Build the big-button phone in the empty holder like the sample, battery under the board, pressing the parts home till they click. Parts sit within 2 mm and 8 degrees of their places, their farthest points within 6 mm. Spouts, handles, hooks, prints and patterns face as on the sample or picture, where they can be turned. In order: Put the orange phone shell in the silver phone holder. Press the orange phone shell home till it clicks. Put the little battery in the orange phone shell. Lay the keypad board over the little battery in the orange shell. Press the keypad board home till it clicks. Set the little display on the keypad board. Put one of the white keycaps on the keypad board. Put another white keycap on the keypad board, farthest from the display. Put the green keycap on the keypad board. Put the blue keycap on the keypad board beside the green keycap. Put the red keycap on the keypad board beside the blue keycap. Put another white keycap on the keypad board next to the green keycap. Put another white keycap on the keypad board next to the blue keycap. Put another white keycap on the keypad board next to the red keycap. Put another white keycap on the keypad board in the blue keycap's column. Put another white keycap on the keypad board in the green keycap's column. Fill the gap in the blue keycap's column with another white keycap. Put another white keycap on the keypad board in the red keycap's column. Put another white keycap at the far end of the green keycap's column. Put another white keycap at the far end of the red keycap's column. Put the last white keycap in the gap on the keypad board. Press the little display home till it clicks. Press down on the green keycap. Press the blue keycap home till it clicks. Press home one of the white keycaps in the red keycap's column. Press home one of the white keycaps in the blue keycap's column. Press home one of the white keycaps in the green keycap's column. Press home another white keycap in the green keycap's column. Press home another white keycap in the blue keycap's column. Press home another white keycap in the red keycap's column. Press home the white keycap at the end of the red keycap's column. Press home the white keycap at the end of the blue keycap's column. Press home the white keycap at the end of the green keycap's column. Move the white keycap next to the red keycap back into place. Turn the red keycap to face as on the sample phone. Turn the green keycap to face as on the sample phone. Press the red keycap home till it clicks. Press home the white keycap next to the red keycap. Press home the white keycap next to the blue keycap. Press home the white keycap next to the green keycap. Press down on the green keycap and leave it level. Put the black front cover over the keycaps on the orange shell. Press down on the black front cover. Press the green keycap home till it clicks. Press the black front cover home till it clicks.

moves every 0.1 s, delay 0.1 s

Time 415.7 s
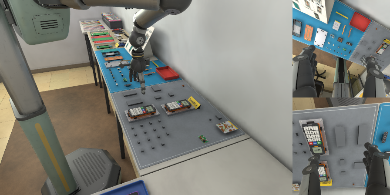C534 R490611446501600500463500593123t500429647i523569648m500569648r477568648e518507387 L484531541500600499565499424126t500576645i523426647m500426647r477426647e408451535

Rr500504499
hold
hold
hold
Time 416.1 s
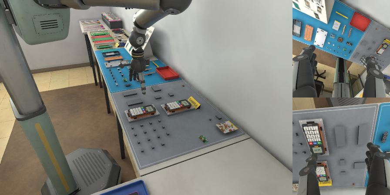C534 R490611446501600500463500593126t500425645i523574647m500574647r477574646e518507387 L484531541500600499565499424126t500576645i523426647m500426647r477426647e408451535

hold
hold
hold
hold
